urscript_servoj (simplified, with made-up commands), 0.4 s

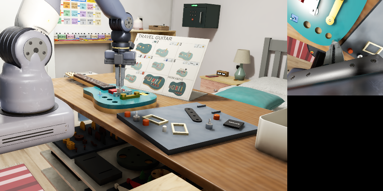R joints -9 28 107 -1 45 -35, 414 44 118, 0 -1 -100, 70 -71 0, 4. Torso joints 526. Base. Camera -177 -809 354, 62 74 -26, 78 -63 4
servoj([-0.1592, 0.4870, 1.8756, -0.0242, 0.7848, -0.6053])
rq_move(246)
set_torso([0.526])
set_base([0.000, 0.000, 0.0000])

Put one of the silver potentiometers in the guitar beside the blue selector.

servoj([-0.3865, 0.5461, 1.8135, -0.0112, 0.7910, -0.3867])
rq_move(255)
set_base([0.000, 0.000, -0.0001])
